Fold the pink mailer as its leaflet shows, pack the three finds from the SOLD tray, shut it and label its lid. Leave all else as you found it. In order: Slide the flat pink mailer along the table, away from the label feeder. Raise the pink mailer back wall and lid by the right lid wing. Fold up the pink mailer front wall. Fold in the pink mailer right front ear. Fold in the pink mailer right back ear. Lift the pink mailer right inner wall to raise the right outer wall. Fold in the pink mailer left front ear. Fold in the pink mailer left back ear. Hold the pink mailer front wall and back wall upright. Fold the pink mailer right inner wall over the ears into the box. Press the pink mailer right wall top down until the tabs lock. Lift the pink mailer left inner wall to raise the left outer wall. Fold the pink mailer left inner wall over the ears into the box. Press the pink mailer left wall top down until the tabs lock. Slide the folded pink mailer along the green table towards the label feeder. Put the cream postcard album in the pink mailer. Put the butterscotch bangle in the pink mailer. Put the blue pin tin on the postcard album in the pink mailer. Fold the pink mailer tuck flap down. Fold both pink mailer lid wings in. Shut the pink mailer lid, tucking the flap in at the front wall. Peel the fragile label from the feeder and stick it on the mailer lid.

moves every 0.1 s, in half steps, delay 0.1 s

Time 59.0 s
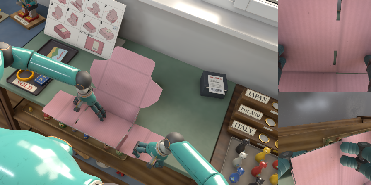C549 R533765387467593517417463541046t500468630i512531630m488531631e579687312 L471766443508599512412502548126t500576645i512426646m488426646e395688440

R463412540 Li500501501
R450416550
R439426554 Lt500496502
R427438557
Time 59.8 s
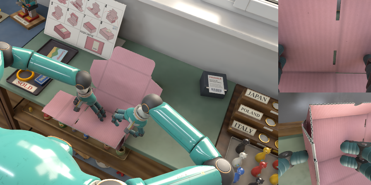C549 R507740407467593517417463541046t500467629i512531630m488531631e573685339 L471766443508599512412501548126t500575646i512425646m488426646e395688440

R446500536 Lt500497501
R466500524
hold
hold
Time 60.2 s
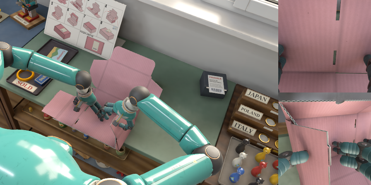C549 R500740412467593517417463541046t500468629i512531630m488531631e569687347 L471766443508599512412501548126t500575645i512425646m488426646e395688440

R500502503
Li500503501
R507500501t500501500
R541488487
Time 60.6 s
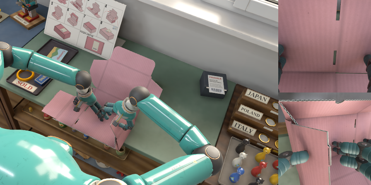C549 R500740412467593517417463541046t500468629i512531630m488531631e569687347 L471766443508599512412502548126t500576645i512426646m488426646e395688440

R578476472 Li500503502
R598484466t500501501 Lt500496502
R598496466t500502501i500496500m500496500 L494524501
R581480478t500501500i500488500m500488500 L494500501
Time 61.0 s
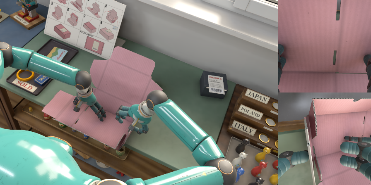C549 R517737405467593517417463541045t500469629i512531630m488531631e575683334 L471766443508599512412502548126t500575646i512426647m488426646e395688440

R556460493497498498500m500488500 L493474502497498500500t500494501i500506501m500504500
R498480522494488488500i500488500m500488500e489484543 L488458503494490498500t500489500i500513500m500512500
R446512546492478478500t500505499i500500499m500500499e464504604 L479456501491482495500t500491499i500510499m500512500
R425530556491472475500t500504500i500498500m500497500e449516623 L472464500487476494500t500492499i500508499m500511500
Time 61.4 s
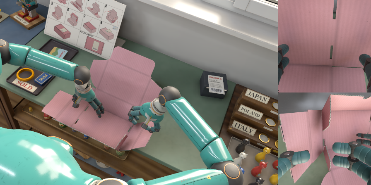C549 R523732406471595513413468537031t500470629i512518630m488518631e577678330 L469760443508599509410503544114t500566647i512435648m488434647e393685441

R432528551495470478500t500511500i500497500m500497500 L472462503487474494500t500494499i500509499m500511500
R450528532496468482500t500502500i500498500m500498500 L472468500487476497500t500495499i500510499m500511500
R463520521500464484500t500507498i500494498m500494498 L474464500488476496500t500494499i500510499m500511499
R468522518500462487500t500505500i500498500m500499500 L474464500487476494500t500493500i500511500m500511499
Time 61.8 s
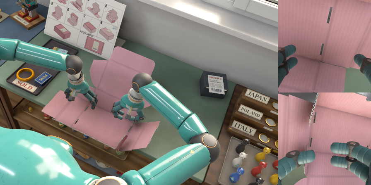C549 R510738415484599504403484516022t500477629i512517630m488516630e566681353 L463751443511599501404510526094t500558646i512447647m488447647e384681441

R470522519501464488500 L473466502485476496500t500492500i500512495m500512494
R471522518501464488500t500504501m500501501 L473466502485476496500t500492500i500513491m500513489
R469522516501464488500t500502498i500497499m500497499 L472468496485474496500t500492499i500514485m500513486
R469520516500464487500t500502500i500500501m500500501 L466482478487460497500t500492495i500511488m500511489e457480489
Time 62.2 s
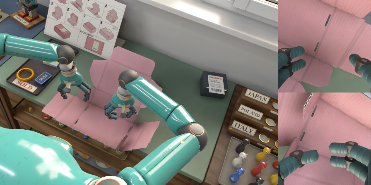C549 R504742419493600501401493488015t500483629i512515630m488515630e559683362 L457743443515599494401515506069t500549646i512462640m488464639e376677440

R471526518501466488500m500501500 L459498458487444500500t500491492i500510493m500510494
R481558511501478493500 L458504447486438502500t500491489i500508498m500508498
R493590502i500501500m500501500e483540505 L459504445484438500500t500488488
R498608499 L459506445484436500500t500490492
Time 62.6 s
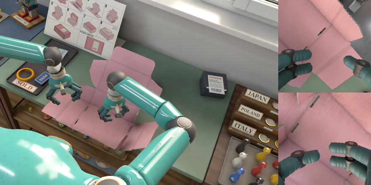C549 R499752422500600500405500468013t500484629i512514631m488515630e551685369 L449742434519598491407514465045t500537636i512474631m488475631e365674437

R500602500 L460506448484438500500t500492495i500502500
R498574499 L460518466490450497500t500494499
R500538500 L463526489498464493500t500501502
R500524500501500498500 L465534503502472491500t500496500
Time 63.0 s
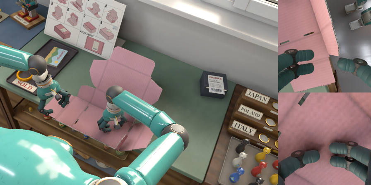C549 R499770422500600500405500468014t500484629i512515631m488515630e548696368 L440745426524597491430512430033t500527629i512477631m488477630e354673432

R500522500 L467540510505476491500
R501522498500500500500t500499501 L469542514505478491500
L472538513505480491500
Rt500500501 L483524509505488494500
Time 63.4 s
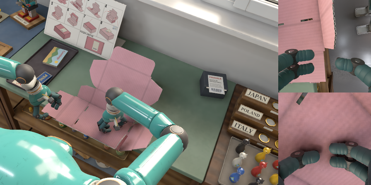C549 R499771422500600501405500468013t500484628i512514629m488515629e548697368 L432754428533594501446519418030t500524629i512477631m488477630e343673424

R501520498t500503500i500499500m500499500
Rt500505499i500497500m500497500
Rt500506499i500496500m500496500
Rm500497500 L500500503
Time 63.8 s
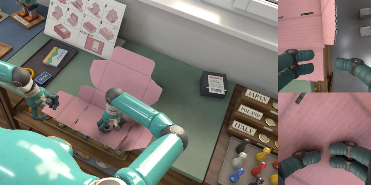C549 R499771422500600501405500468007t500488626i512512627m488513627e548697368 L432755428534594502448521417030t500524629i512477631m488477630e342674424

Rm500498501
Rt500500502i500499502 L502500504
Rt500498502i500501502m500501502 L501498506
Rt500497503i500502503m500502503
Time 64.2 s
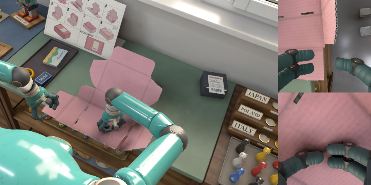C549 R498771422500600501405500468004t500490626i512511627m488511627e548697368 L432755428534594502448521417030t500524629i512477631m488477630e342674424

Rt500496503
Rt500495503i500503503
Rm500503503
L502522497501500498500
Rt500495504 L503558490504500495500
L514562483504500495500
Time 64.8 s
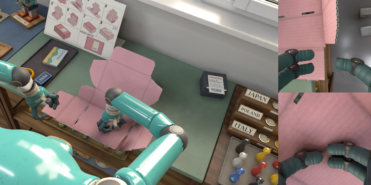C549 R498771422500600501405500468006t500489626i512511627m488512627e548697368 L432758428535594503448522418030t500524629i512477631m488477630e342677424

Ri500503504 L538530481e529536521
L556502483
L564496484
Rm500503503 L552498495503506500500
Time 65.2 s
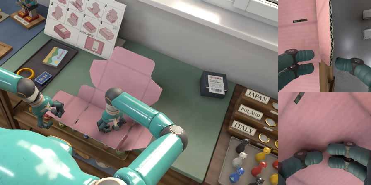C549 R499771422500600501405500468006t500489626i512512627m488512627e548697368 L441764424536593504448524418030t500524629i512477631m488477630e351685429

L535500520507518501500
L529496531516542502500
L531488522528570507500
L536484513534588514500i500501500m500501500
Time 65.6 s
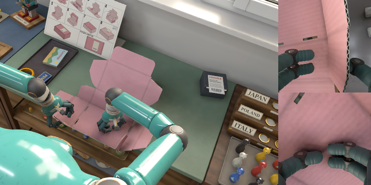C549 R499771422500600501405500468006t500489626i512512627m488512627e548697368 L448763426536593504435528429030t500524629i512477631m488477630e356686432

L542488505537596524500t500494497i500505498m500505498e578480534
L546492500535596533500t500490496i500508497m500508497e601478537
L546496493531592538500t500486493i500511495m500510495e612482532
L550500491522572533500t500492496i500506497m500506498
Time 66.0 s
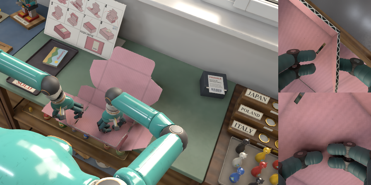C549 R499771422500600501405500468006t500489626i512512627m488512627e548697368 L457761427522597509402522504020t500519628i512483629m488482628e378681440

L556506493510540523500t500494497i500504498m500504499
L556512488499516514500t500497499m500502500
L548514472490506510500t500493498i500505500m500507498
L536516457484500508500t500489495i500506499m500510495
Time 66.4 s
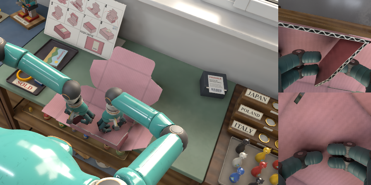C549 R499771422500600501405500468006t500488626i512511627m488512627e548697368 L466762425509599511405505532014t500517626i512488626m488484629e392682441

L519520454481498508500
L506516467484498508500t500495500i500503501m500504500
L504508482490498503500t500499502i500500502m500498504
L500500510494474495500t500500503i500499502m500496504
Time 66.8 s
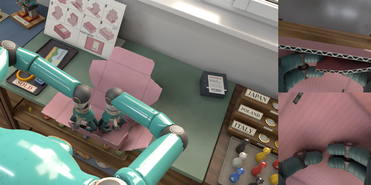C549 R499771422500600501405500468006t500488626i512511627m488512627e548697368 L470765417503600500405503533002t500510624i512490627m488493625e400686440

L491488547493432487500t500502502e449496503
L478484567488400486500t500503502i500498501m500497501e425494502
L461484571481388485500i500497501m500497501e408496496
L443490562476388489500t500503502
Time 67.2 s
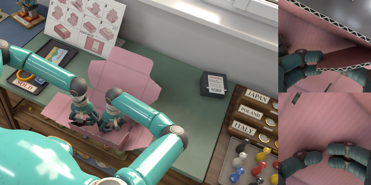C549 R499771422500600501405500468006t500488626i512511627m488512627e548697368 L469762425511599498401511491005t500511627i512490629m488489629e391685441

L425500550471392495500m500498501
L416508551471416495500t500502501i500498501m500498501
L418514565477456487500t500505501i500495501m500495501
L437514580482484484500t500509502i500491501m500492501
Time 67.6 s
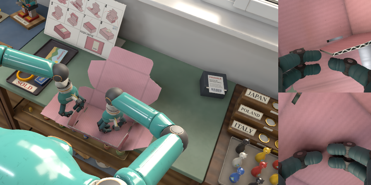C549 R499771422500600501405500468006t500488626i512511627m488512627e548697368 L454762436522597490436506424010t500514628i512487630m488487630e370685437

L462508590478490485500t500509501i500491501m500491501
L488502595475490490500i500494500
L504498598471490492500
L510496577477492494500
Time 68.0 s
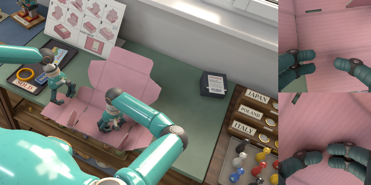C549 R499771422500600501405500468006t500488626i512511627m488512627e548697368 L445763457534591475446497416029t500523630i512478631m488478631e366689436

L506498541487496497500e534506509
hold
hold
hold
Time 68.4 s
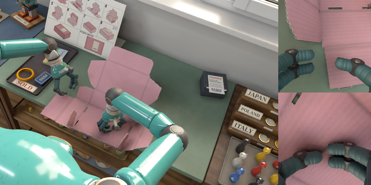C549 R499771422500600501405500468006t500488626i512511627m488512627e548697368 L447762465537587468448491415030t500524630i512477631m488477631e371690437

hold
hold
L502504501
hold
hold
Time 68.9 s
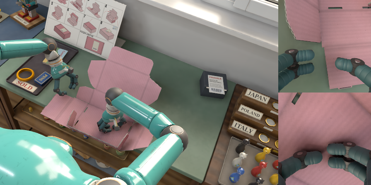C549 R499771422500600501405500468006t500488626i512511627m488512627e548697368 L447762465537587468448491415030t500524630i512477631m488477631e370690437

hold
R503522500 L511516524486488504500
R503524500 L522530546473476509500
R503526500 L536524529474478507500
L548508494483490505500
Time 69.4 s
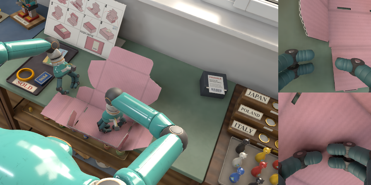C549 R499771422500600501405500468007t500488626i512511627m488512627e548697368 L449765469537585462456481412030t500524630i512477631m488477631e379694438

L554498474489496504500
L556496468490498503500
L533496462
L499496456497500500500t500497500i500501500m500501500
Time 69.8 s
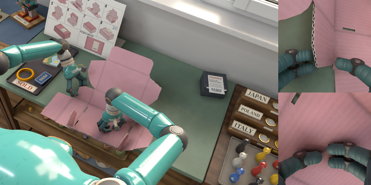C549 R499771422500600501405500468007t500488626i512511627m488512627e548697368 L461765463537581455461470413030t500524630i512477631m488477631e388697438

L474492452502498517500t500496499m500502499e452468503
L469482445506496541500t500495499i500503499m500503499
L488474444508496545500t500493497i500507497m500506497
L516476451505498529500t500489495i500511495m500509496
